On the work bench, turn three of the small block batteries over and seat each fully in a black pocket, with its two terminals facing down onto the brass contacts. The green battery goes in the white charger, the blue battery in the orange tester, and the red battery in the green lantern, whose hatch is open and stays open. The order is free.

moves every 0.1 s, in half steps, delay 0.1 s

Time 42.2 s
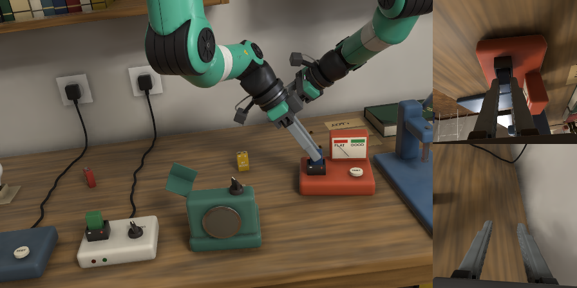C526 R516609515427559534513463592040e574534450 L535613456553584490519500598016e478537413

L497516499
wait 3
L498510501
L498504501501500504516
hold
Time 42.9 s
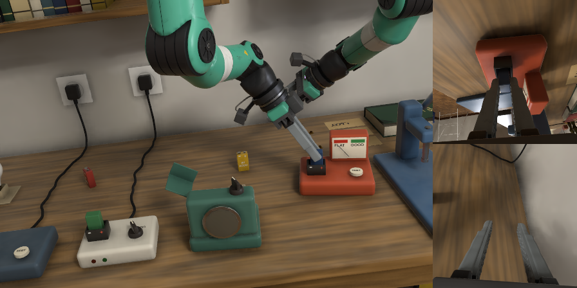C526 R516609516427559534513463592040e574534450 L535613456553584490519500598016e478537413

hold
hold
R499500496 L500496500
R485494486504496501500 L497484499
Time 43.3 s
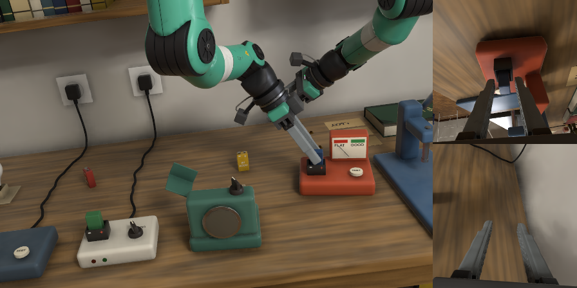C526 R516609516427559534513463592040e574534449 L535613456552585490519500598032e478537413

R468488473511488501500 L491470499502500499500
R441478450522478501500 L479456494506498498500
R419468428528468501500 L464452487509498497500
R398458403535458499500 L442470467522496497500
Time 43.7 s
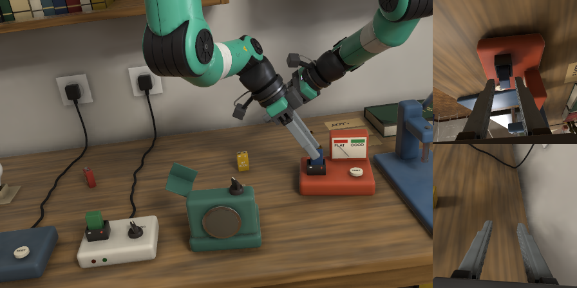C526 R509607509424556532504455589040e574535444 L533608455552585493518497598032e476537408

R385450389539452496500 L425494447537496498512
R386446386538450494500 L409506442550498504500
R394448392534452495500 L399504450559500512500
R416456412528460495500 L394494481563502523500
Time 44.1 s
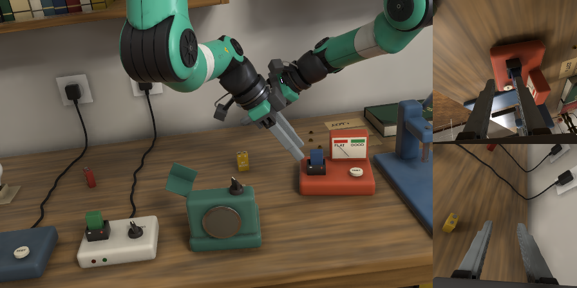C526 R493600495419554524484441579040e574537436 L522607448553585509517479596043e471530387

R437466432520468497500 L396486510564506533500
R463478458512480498500 L396482541558510542500
L393482563549514547500
L384486577541514552500
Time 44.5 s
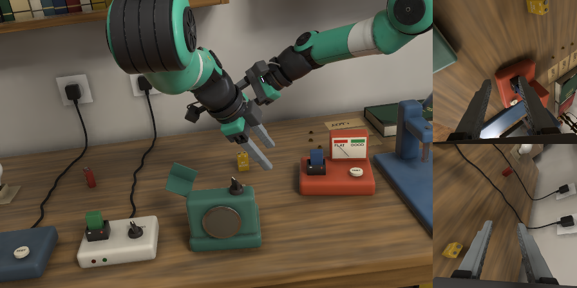C526 R483595484417553516470433568040e574537434 L504605451537585538528451582044e481523374

L374488582533514554500
R498498501 L360490581527516554500
L347492572518516555500
L337494561512516555500
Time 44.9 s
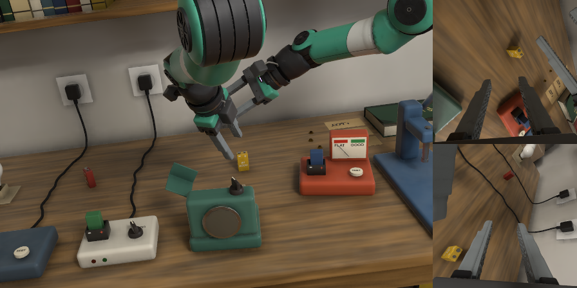C526 R483594484417553516470433568040e574537434 L484603464517585550549449571044e499526384

L329498549508514556500
L322500536504514556500
L317504527501514552500
L314506518498514551500
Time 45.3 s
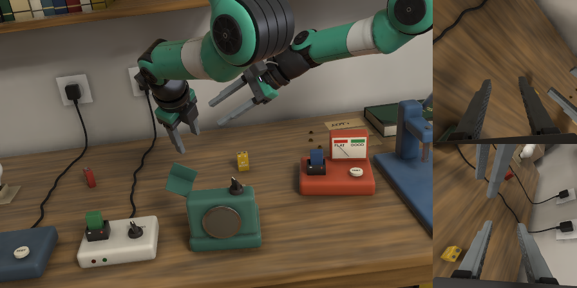C526 R483594484417553516470433568040e574537434 L461603470498585552566461565044e502531399

L312512512498514551500
L313516508496514550500
L317522508495514548500
L332526510496512544500
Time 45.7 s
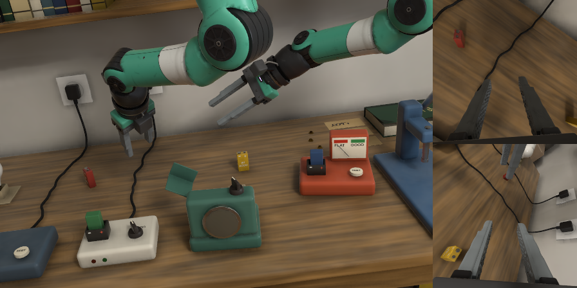C526 R483594484417553516470433568040e574537434 L429605472478582553579484559044e493536412

L356530512498510537500
L395530514498506526500
L431526515497504518500
L462518513
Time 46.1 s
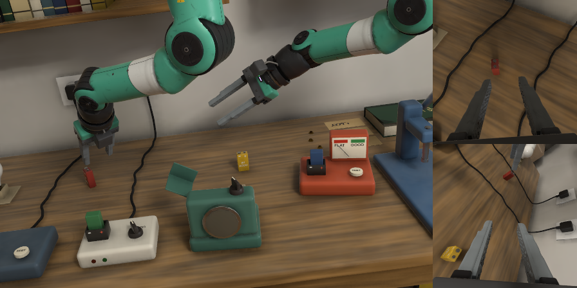C526 R483594484417553516470433568040e574537434 L410610474467578553584498555044e481537418

hold
hold
hold
hold
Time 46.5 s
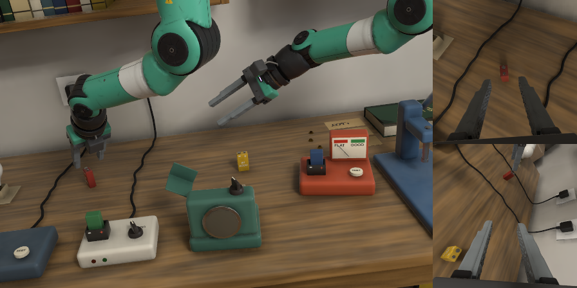C526 R483594484417553516470433568040e574537434 L408611475466578553584500555044e479537419

L491520511497498499500
L482538523497496497500
L475552534
L474554536
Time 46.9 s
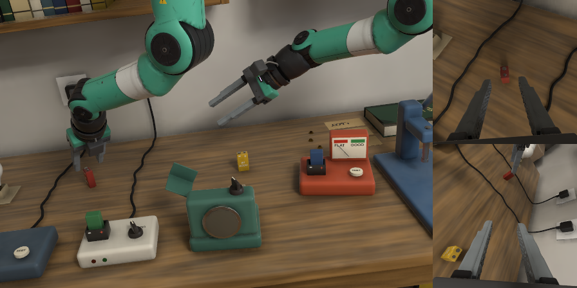C526 R483594484417553516470433568040e574537434 L406615478466579551583500556044e474537422

L479548532
L485538524498500501460
L490524514498500501460
L494514508500500500460
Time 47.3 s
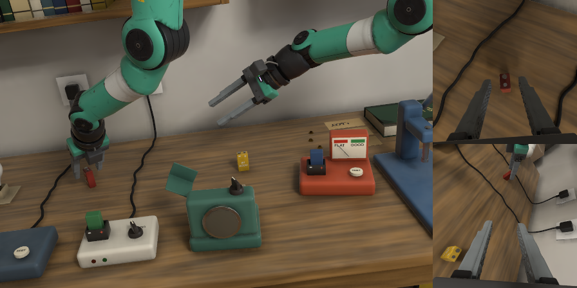C526 R483594484417553516470433568040e574537434 L403622482466579551583500556039e466535427

L497506503500500500460
hold
hold
hold
hold
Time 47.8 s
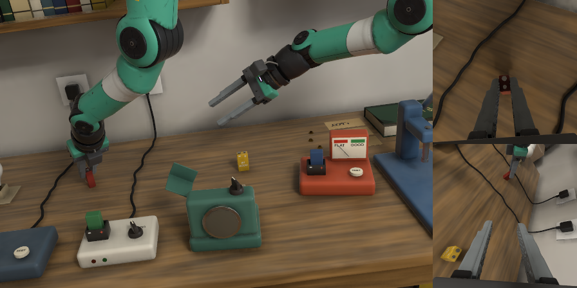C526 R483594484417553516470433568040e574537434 L402623483466579551583500556016e465535428

hold
L500494500
L502482499
L507466502503498495500
L520456502506496485500
L553466506513488462500
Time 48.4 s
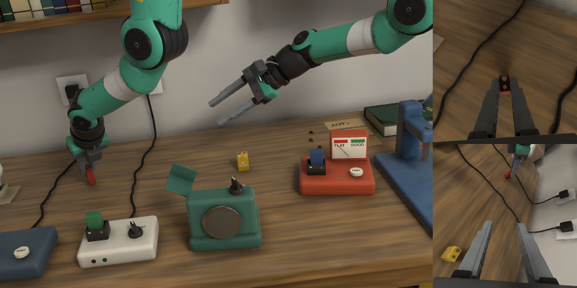C526 R483594484417553516470433568040e574537434 L404618483469580552582495557016e468536426

L587482509519480437500
L616494514521476417500
L630494518524474408500
L637486519522476402500
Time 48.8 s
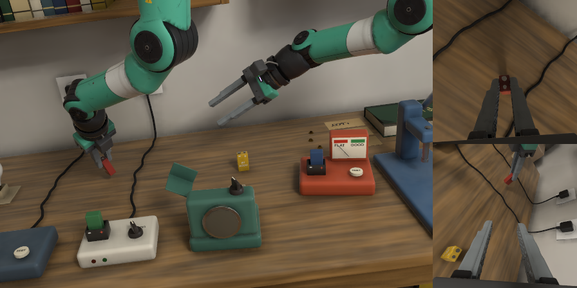C526 R483594484417553516470433568040e574537434 L419617485491581557567462564016e471537424

L639478517521478400500
L639466512517480399500
L637458507513482399500
L636454497506484399500
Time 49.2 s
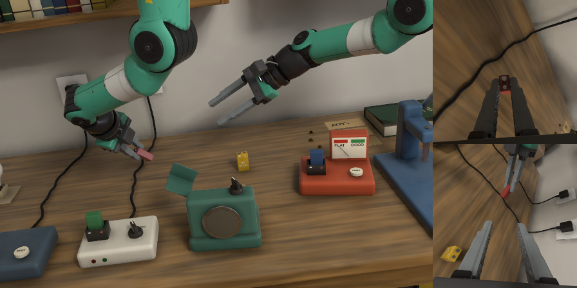C526 R483594484417553516470433568040e574537434 L440613487525571566530429564016e470537423

L633452489502488398500
L624452486497492404500
L611452486494494413500
L589458487493498429500
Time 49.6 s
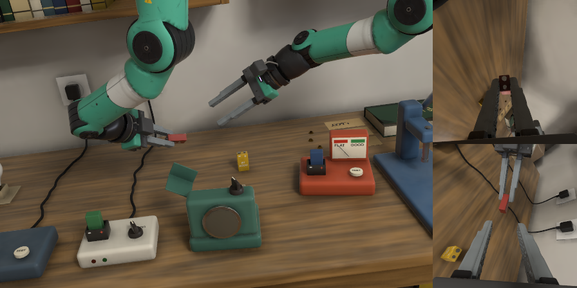C526 R483594484417553516470433568040e574537434 L460606485553550568487425565016e469536424

L564466491494498445500
L539476496497500465500
L520488497
hold
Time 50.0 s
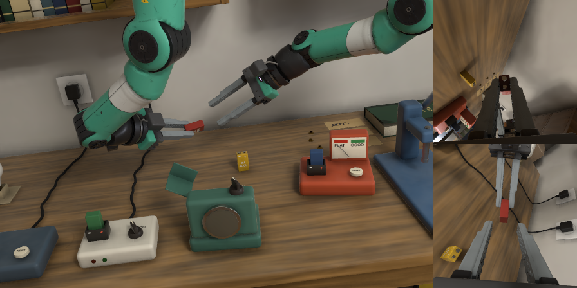C526 R483594484417553516470433568040e574537434 L468601484563538567470432567016e468536424

hold
hold
hold
R484512503502498499500
R468524506
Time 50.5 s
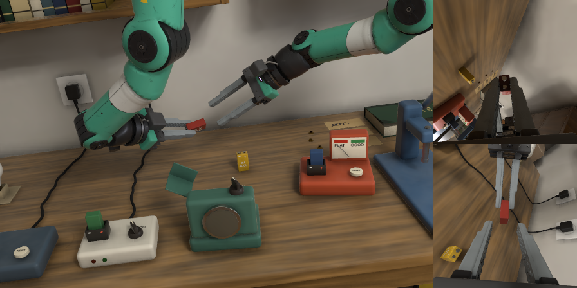C526 R483595484417553516470433567040e573537435 L469601484564538567469433567016e467536424

R454532509
R452532508
R460528507500500500500
R470520506
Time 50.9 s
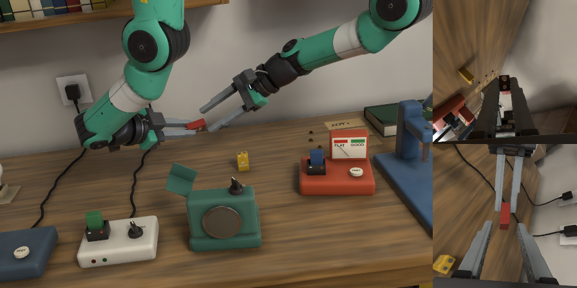C526 R476599485417553515469432567040e566535441 L469601484564538567469432567016e467536424

hold
hold
hold
R498502501500500500460
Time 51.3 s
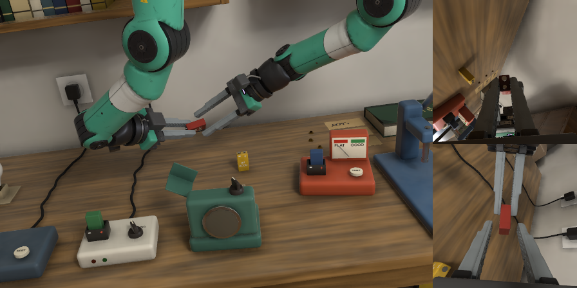C526 R474601486417553516469432567040e563534443 L469601484564538567469433567016e467536424

hold
hold
hold
R498500501
